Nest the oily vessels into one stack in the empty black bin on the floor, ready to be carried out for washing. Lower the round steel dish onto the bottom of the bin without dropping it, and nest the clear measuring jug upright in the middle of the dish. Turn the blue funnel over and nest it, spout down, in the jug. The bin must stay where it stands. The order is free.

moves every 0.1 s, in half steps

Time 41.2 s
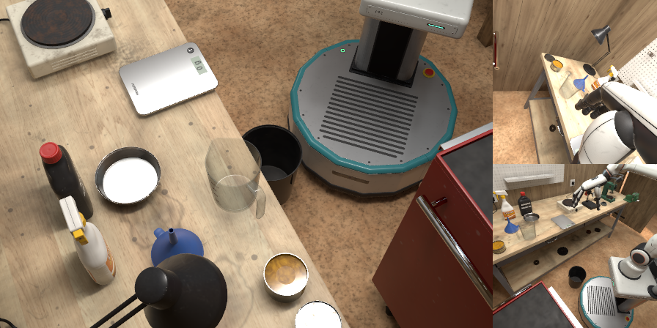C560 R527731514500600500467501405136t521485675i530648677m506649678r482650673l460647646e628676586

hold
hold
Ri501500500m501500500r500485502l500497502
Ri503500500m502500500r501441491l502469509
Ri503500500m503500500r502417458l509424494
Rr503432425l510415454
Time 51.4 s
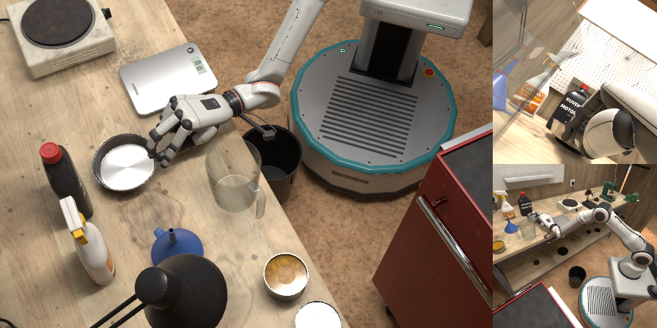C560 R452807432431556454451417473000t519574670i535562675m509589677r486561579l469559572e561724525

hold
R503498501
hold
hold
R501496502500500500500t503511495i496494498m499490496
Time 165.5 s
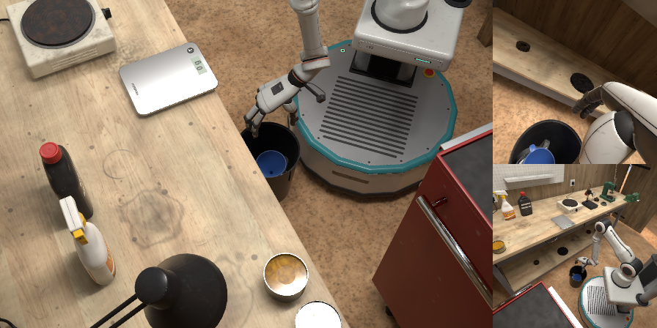C560 R524929536502600493404500473116t521498677i533634678m509635678r486557594l470555585e543763549

hold
hold
hold
hold
hold
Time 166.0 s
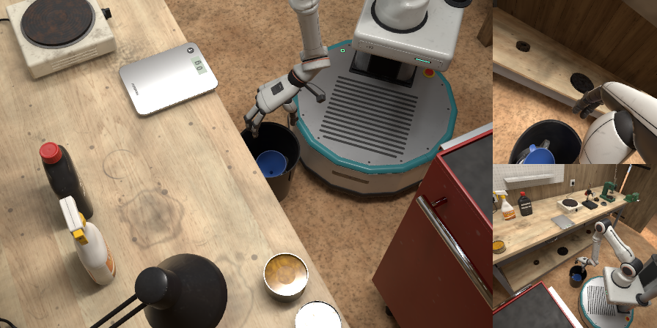C560 R524929536502600493404500473116t521498677i533634678m509635678r486557594l470555585e543763549

done
